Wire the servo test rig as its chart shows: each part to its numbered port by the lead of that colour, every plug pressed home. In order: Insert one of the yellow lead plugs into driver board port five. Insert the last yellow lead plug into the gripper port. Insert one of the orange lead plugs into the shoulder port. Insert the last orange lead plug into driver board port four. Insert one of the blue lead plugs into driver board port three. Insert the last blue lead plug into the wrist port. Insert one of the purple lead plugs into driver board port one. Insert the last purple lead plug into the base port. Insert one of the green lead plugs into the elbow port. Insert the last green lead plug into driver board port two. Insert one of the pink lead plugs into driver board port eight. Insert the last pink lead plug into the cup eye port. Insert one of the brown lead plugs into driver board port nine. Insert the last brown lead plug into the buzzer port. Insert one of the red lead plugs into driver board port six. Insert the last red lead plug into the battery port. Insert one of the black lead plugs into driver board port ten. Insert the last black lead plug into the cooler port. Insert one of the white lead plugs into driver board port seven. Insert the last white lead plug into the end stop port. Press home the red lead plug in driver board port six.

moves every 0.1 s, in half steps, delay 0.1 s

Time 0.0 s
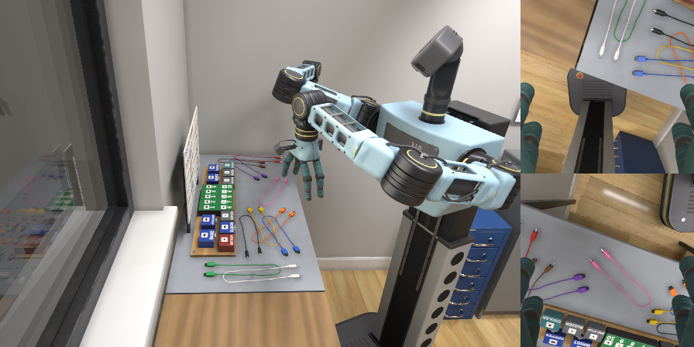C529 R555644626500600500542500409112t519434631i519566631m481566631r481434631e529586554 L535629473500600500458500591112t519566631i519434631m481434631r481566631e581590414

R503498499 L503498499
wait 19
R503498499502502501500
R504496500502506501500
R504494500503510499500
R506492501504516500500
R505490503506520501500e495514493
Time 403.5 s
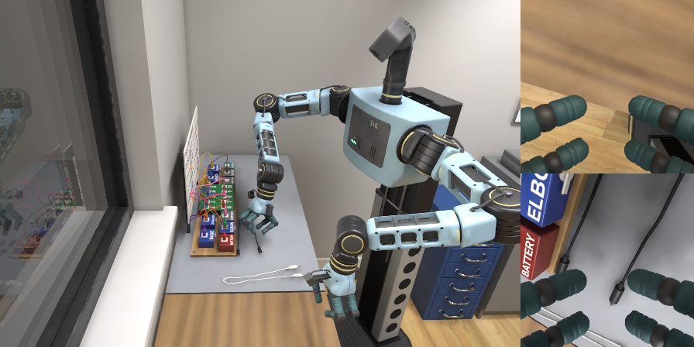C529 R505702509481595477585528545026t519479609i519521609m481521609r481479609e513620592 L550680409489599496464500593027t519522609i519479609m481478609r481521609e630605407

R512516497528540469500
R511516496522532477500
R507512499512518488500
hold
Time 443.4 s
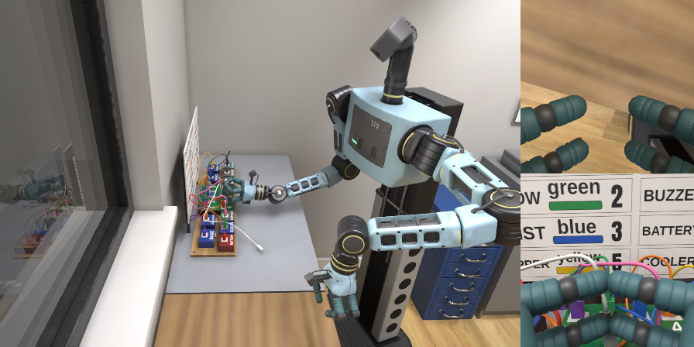C529 R471688559401487495494501600000t519494607i519507607m481508609r481494607e594674587 L550680409489599496464500593027t519522609i519479609m481478609r481521609e630606407

R501526503r500499500
R501528503499498497500r500499500
R502532501
R504536502t500501499
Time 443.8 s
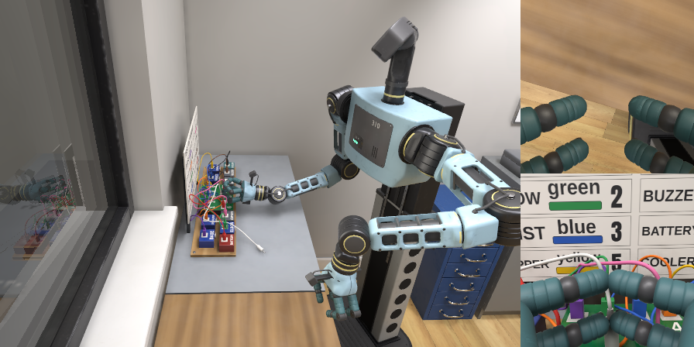C529 R471688559401486494494501600000t519494609i519508608m481512612r481493608e593674588 L550680409488599496464500593027t519522609i519479609m481478609r481521609e630606407

R504534500t500500499
hold
R500504500
hold
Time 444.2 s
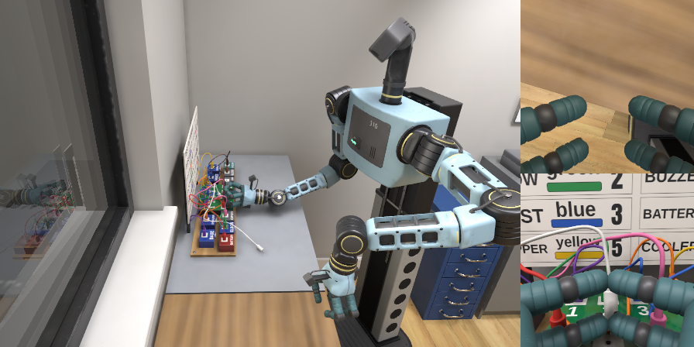C529 R471693559401488494494501600000t519494608i519508608m481508608r481493608e592674589 L549680409489599496464500593027t519522609i519479609m481478609r481521609e630606407

Rt500501499r500501500
hold
Ri500498499
Rt500502500
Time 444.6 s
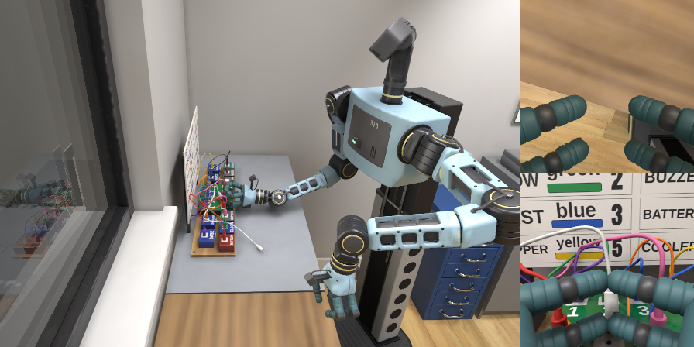C529 R471693559401488494494501600000t519494608i519507608m481508608r481493608e592674589 L550680409489599496464500593027t519522609i519479609m481478609r481521609e630606407

hold
R501500503
Rt500501499
hold
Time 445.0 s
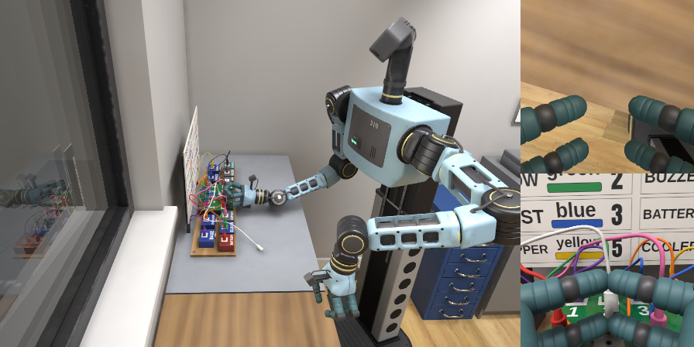C529 R471693559401488494494501600000t519494609i519507608m481508608r481493608e592674589 L550680409489599496464500593027t519522609i519479609m481478609r481521609e630606407

hold
R501504503
R501506503
R501506503
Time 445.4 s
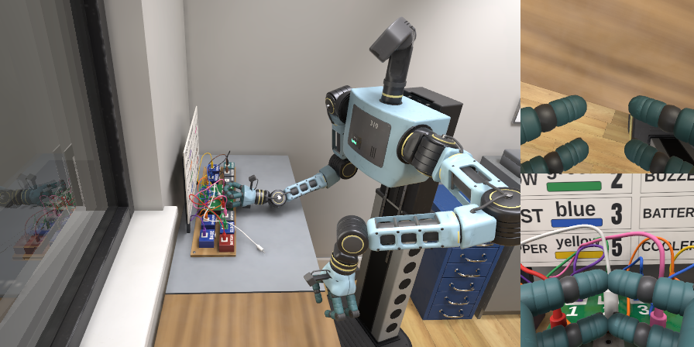C529 R471694559401488494494501600000t519494609i519507608m481508608r481493608e592674589 L550680409489599496464500593027t519522609i519479609m481478609r481521609e630606407

hold
hold
hold
R501492503
R501484503i500499499
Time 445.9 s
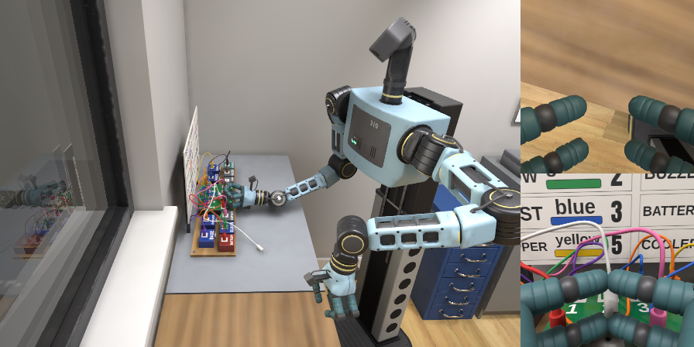C529 R471694559401488494494501600000t519494609i519507608m481508608r481493608e592674589 L550680409489599496464500593027t519522609i519479609m481478609r481521609e630606407

R498484504
R495490502
R495498502
R497504501
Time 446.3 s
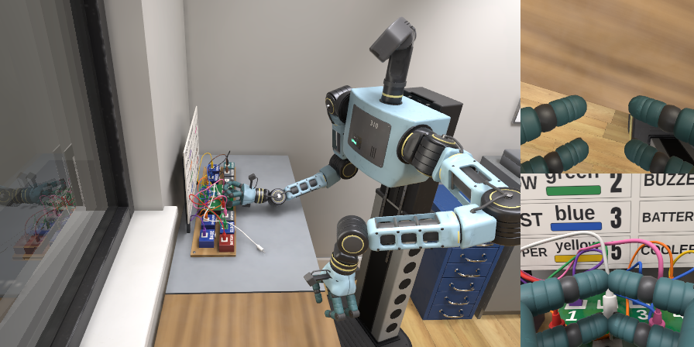C529 R470692559401488494494501600000t519494609i519507608m481508608r481493608e592674589 L550680409489599496464500593027t519522609i519479609m481478609r481521609e630606407

R499510502
R499512502
hold
hold
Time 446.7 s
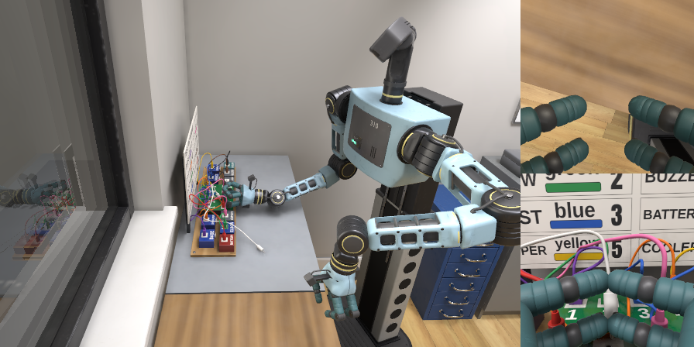C529 R470693559401488494494501600000t519494609i519507608m481507608r481493608e591674589 L550680409489599496464500593027t519522609i519479609m481478609r481521609e630606407

hold
hold
R501494503
R501488503
R507486503
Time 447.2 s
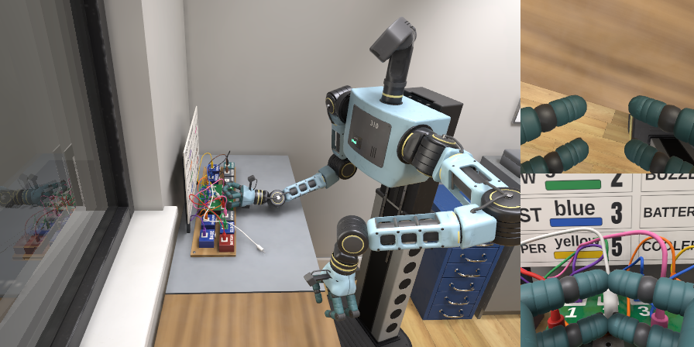C529 R470694559401488494494501600000t519494609i519507608m481507608r481493608e591674589 L550680409489599496464500593027t519522609i519479609m481478609r481521609e630606407

R513490502
R513500502
R508506502i500498499
R503510504
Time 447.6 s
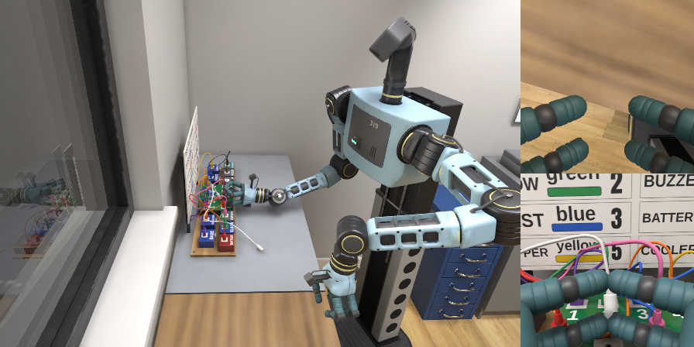C529 R471692559401488494494501600000t519494609i519507608m481507608r481493608e593674589 L550680409489599496464500593027t519522609i519479609m481478609r481521609e630606407

R501510503
hold
hold
R501500503
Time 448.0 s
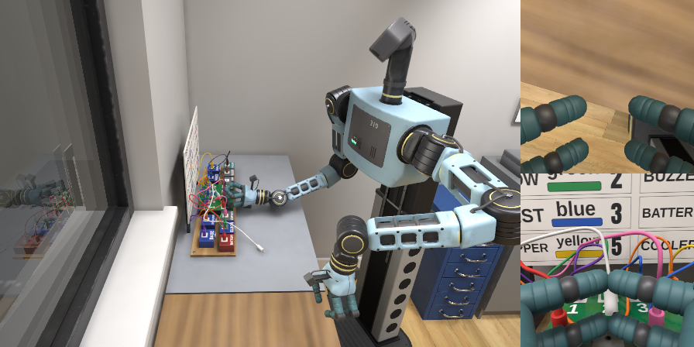C529 R471694559401488494494501600000t519494609i519507608m481507608r481493608e593674590 L550680409489599496464500593027t519522609i519479609m481478609r481521609e630606407

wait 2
R503492504
R505484503503500499500
R505474503503500493500
R505470504503500486500
